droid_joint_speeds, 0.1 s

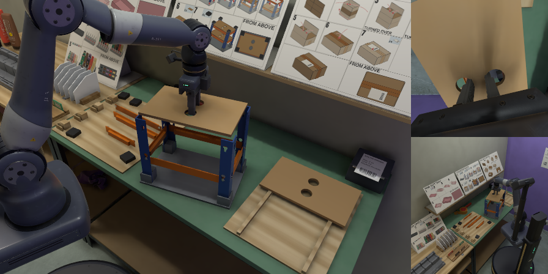R joints 1 32 74 0 75 -128, 540 -8 279, -1 0 -100, 80 60 -1, 24. Torso joints 541. Base. Camera 120 -721 817, 43 66 -62, 85 -53 2

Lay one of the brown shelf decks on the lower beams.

[0.00, 0.23, 0.28, 0.00, -0.51, 0.00, 1.00, 0.001, 0.000, 0.000, 0.00]
